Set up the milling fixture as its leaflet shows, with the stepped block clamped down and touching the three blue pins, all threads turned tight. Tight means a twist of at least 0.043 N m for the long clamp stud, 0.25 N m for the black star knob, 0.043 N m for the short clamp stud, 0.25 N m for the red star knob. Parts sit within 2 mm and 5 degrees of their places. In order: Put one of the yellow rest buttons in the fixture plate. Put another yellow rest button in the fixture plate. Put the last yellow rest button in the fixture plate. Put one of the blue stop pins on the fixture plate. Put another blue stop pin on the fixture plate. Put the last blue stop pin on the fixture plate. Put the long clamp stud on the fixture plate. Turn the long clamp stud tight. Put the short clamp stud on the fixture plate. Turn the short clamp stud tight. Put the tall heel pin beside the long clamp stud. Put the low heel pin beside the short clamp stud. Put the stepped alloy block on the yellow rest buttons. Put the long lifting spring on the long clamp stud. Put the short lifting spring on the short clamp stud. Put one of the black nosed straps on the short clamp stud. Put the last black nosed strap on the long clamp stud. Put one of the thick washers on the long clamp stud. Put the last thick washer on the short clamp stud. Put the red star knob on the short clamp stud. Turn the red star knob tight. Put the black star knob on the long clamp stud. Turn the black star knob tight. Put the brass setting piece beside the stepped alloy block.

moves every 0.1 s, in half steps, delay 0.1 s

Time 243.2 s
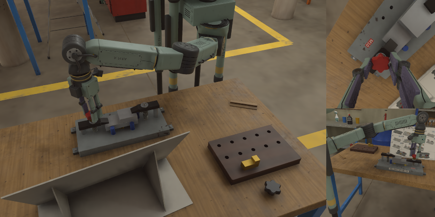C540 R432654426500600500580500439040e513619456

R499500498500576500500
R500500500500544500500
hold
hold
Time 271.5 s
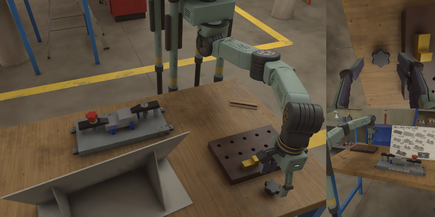C540 R576668364500600500479500598072e584625452

hold
hold
R500516500
R500532500
R500538500
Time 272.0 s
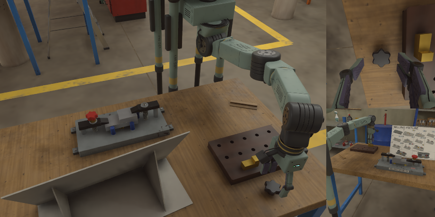C540 R576669364500600500479500598072e584626452

R499532503
R499520503
hold
hold
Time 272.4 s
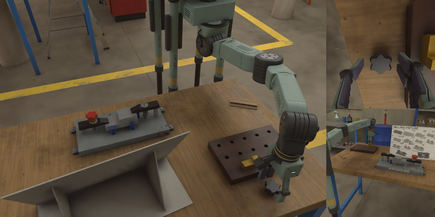C540 R576675364500600500479500598072e587629452

R500498500500500500465
hold
hold
hold
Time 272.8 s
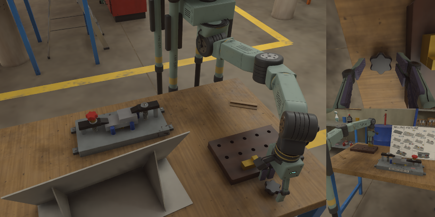C540 R576675364500600500479500598062e587629452

hold
hold
hold
hold
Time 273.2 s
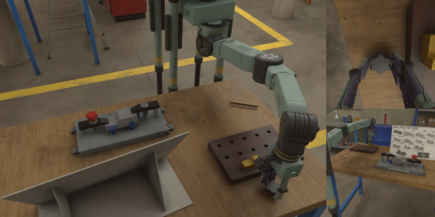C540 R576675364500600500479500598048e587629452

hold
hold
R498480501500498500500
R492458506500494500500
R472438521500478500500
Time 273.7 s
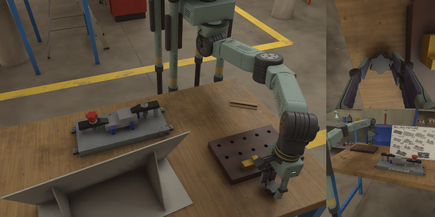C540 R576674364500600500479500598048e587628452

R450434540500462500500
R432444554500448500500
R421458564501440502500
R418474567501436502500
